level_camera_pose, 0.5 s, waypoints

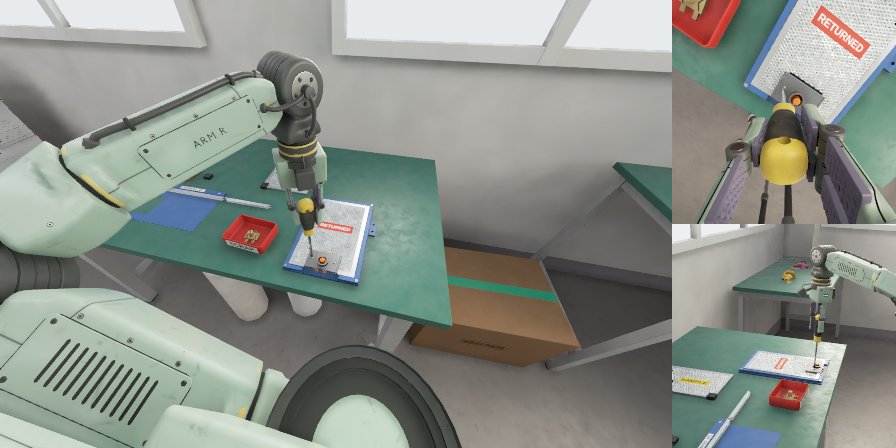R -63 338 346, 0 100 0, 95 0 32, 31. Base. Head 13 47. Camera 531, 0 73 68, 100 0 0
R484584336500600500595500532031 B500500500 E500500

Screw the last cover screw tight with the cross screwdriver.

R485584337500600500513500599022
